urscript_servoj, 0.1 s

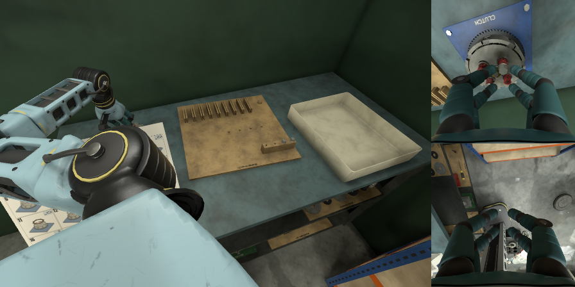R joints 94 64 -83 113 -84 99 -23, 433 -259 274, 0 0 -100, -30 -96 0, 15, tips 19 -16 131, 19 15 131, -19 16 131, -19 -16 131. L joints 104 143 -105 94 -106 74 106, 76 702 120, 6 18 -98, -88 47 3, 21, tips 19 19 131, 19 -18 131, -19 -18 131, -19 18 131. Torso joints 741. Base. Head 58 49. Camera 92 68 638, 34 56 -75, 85 -52 0
servoj([1.6409, 1.1108, -1.4464, 1.9670, -1.4730, 1.7304, -0.4041]) # right
rq_move(221) # right
set_thumb([0.019, -0.016, 0.131]) # right
set_index([0.019, 0.015, 0.131]) # right
set_middle([-0.019, 0.016, 0.131]) # right
set_ring([-0.019, -0.016, 0.131]) # right
servoj([1.8128, 2.4951, -1.8355, 1.6444, -1.8548, 1.2977, 1.8477]) # left
rq_move(208) # left
set_thumb([0.019, 0.019, 0.131]) # left
set_index([0.019, -0.018, 0.131]) # left
set_middle([-0.019, -0.018, 0.131]) # left
set_ring([-0.019, 0.018, 0.131]) # left
set_torso([0.741])
set_base([0.000, 0.000, 0.0000])
set_head([1.0204, 0.8498])

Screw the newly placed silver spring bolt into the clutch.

servoj([1.6424, 1.1103, -1.4454, 1.9660, -1.4716, 1.7320, -0.4042]) # right
set_thumb([0.019, -0.016, 0.130]) # right
set_ring([-0.019, -0.015, 0.130]) # right
servoj([1.8421, 2.4554, -1.8448, 1.6377, -1.9687, 1.4090, 2.5967]) # left
rq_move(229) # left
set_thumb([0.019, 0.015, 0.131]) # left
set_index([0.019, -0.013, 0.131]) # left
set_middle([-0.019, -0.014, 0.131]) # left
set_ring([-0.019, 0.013, 0.131]) # left
set_base([0.000, 0.000, -0.0001])
set_head([1.0186, 0.8496])
